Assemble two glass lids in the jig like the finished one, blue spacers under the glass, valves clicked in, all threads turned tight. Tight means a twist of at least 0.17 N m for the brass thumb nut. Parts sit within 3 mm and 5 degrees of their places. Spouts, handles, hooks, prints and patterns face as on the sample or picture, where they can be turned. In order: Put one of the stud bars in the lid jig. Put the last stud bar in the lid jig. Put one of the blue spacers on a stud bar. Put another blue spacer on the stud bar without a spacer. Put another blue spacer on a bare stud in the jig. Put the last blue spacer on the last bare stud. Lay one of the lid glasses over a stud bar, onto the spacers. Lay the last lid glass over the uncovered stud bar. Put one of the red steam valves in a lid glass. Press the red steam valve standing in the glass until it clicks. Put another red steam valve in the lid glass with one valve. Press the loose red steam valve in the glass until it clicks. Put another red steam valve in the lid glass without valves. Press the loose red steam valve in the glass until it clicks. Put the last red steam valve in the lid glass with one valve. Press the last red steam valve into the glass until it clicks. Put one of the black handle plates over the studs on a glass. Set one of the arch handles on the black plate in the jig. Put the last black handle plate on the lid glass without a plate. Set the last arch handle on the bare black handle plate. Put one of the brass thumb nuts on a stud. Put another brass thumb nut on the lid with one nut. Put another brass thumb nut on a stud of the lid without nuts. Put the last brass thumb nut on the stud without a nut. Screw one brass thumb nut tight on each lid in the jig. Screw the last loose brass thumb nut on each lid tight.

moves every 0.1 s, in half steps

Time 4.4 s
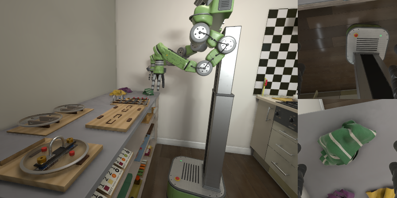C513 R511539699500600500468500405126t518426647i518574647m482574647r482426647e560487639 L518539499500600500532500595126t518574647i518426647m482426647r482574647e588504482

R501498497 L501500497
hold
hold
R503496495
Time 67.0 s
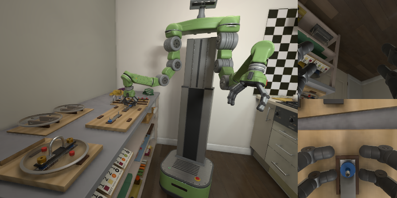C513 R465582538506594535598500482030t518477631i518523630m482522630r482477631e529530552 L608542401473594480560500420096t518556647i518444647m482444647r482556647e631525478

R496444512498502501500
R490436527
R474450555494502500500
R462472580490504501500
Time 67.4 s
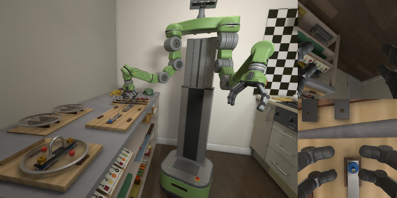C513 R462570543506594532598500481030t518477631i518523630m482523630r482477631e528524554 L608542401473594480560500420096t518556647i518444647m482444647r482556647e631525478

R454484594488504502500
R452488594489504504500
R452490594491504503500
R454488594491504503500
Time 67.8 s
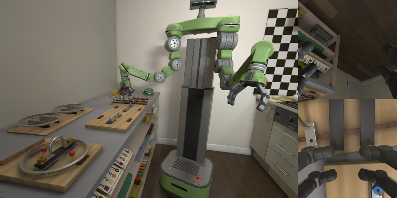C513 R452568563506597523598500478030t518477631i518523630m482523630r482477631e522524559 L608542401473594480560500420096t518556647i518444647m482444647r482556647e631525478

R456488595489504504500
R454488596489504504500
R454490594489504504500
R454494594489504504500
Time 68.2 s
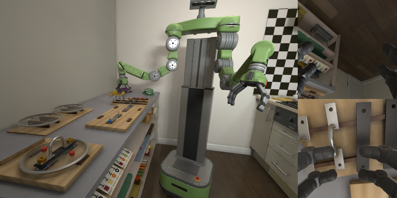C513 R441566582505599514597499475030t518477631i518523630m482523630r482477631e513522566 L608542401473594480560500420096t518556647i518444647m482444647r482556647e631525478

R454500596489504506500
R454506594491502505500
R456522589491502505500
R460538583491504505500
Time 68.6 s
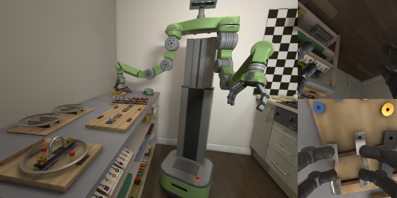C513 R431568602503600506596499473030t518477631i518523630m482522630r482477631e502518576 L608542401473594480560500420096t518556647i518444647m482444647r482556647e631525478

R466546575491504505500
R469544563493502504500
R476536548495502504500
R486524532497502503500
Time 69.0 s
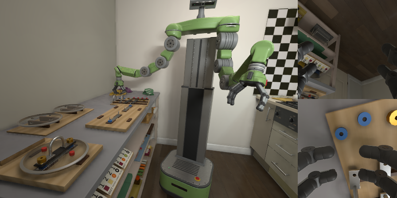C513 R424577616502600500596499471030t518477631i518523630m482523630r482477631e494514585 L608542401473594480560500420096t518556647i518444647m482444647r482556647e631525478

R494512515
hold
R502500499501500502500
hold
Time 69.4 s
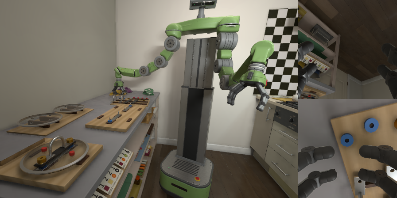C513 R423579618501600500596499471030t518477631i518523630m482523630r482477631e493513587 L608542401473594480560500420096t518556647i518444647m482444647r482556647e631525478

hold
R502516499501500502500
R502534499
R504542499
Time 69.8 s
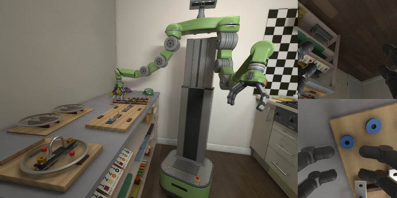C513 R423583618500600500596500471030t518477631i518523630m482523630r482477631e493514587 L608542401473594480560500420096t518556647i518444647m482444647r482556647e631525478

R503538501
R503530501
R503520501
R502508499
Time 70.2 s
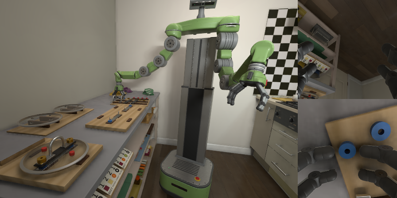C513 R423589618500600500596500471030t518477631i518523630m482523630r482477631e492514587 L608542401473594480560500420096t518556647i518444647m482444647r482556647e631525478

hold
hold
Rt500504500i500498500m500498500r500503500
Rt500506500i500495500m500495500r500505500
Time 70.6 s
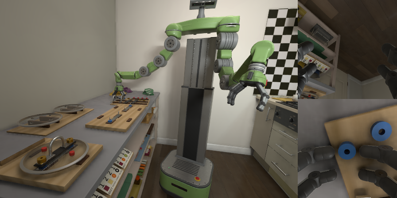C513 R423590617500600500596500471029t518478631i518523630m482522630r482477631e492514587 L608542401473594480560500420096t518556647i518444647m482444647r482556647e631525478

hold
Ri500495500m500495500r500505500
Rt500502500i500495500m500495500r500505500
Rt500502500i500495500m500495500r500505500
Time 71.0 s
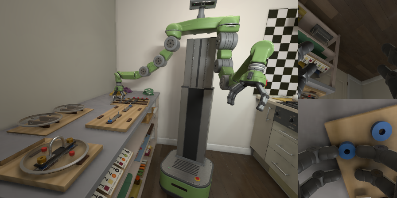C513 R423590617500600500596500471018t518483631i518517630m482516630r482483631e493514587 L608542401473594480560500420096t518556647i518444647m482444647r482556647e631525478

Rt500497500i500501500m500495500r500505500
Rm500495500r500505500
R503500501m500495500r500505500
Rm500495500r500505500
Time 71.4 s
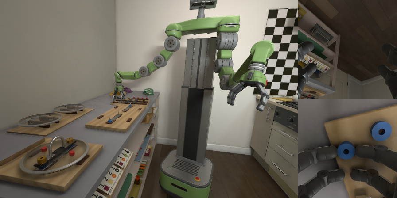C513 R423590617500600500596500471021t518480630i518518630m482511630r482489631e492514587 L608542401473594480560500420096t518556647i518444647m482444647r482556647e631525478

Rm500495500r500505500
Rm500495500r500505500
Rt500504499i500498499m500499499r500501499
Rt500506498i500494498m500496497r500504497
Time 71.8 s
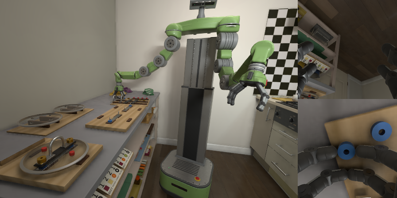C513 R423590617500600500596500470021t518481630i518518630m482507631r482493631e492514587 L608542401473594480560500420096t518556647i518444647m482444647r482556647e631525478

Rt500508497i500491496m500493495r500507495
Ri500491497r500508496
Rt500506498m500493496
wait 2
Ri500491496
hold
R503496501i500492497m500493497
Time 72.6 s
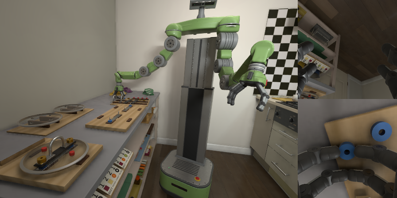C513 R423590617500600500596500471015t518484630i518516630m482506629r482494630e492514587 L608542401473594480560500420096t518556647i518444647m482444647r482556647e631525478

R502482499t500505498i500493497m500494497r500506497
R503464497t500503499i500496499m500497499r500503499
R506444481i500496498
R511432463
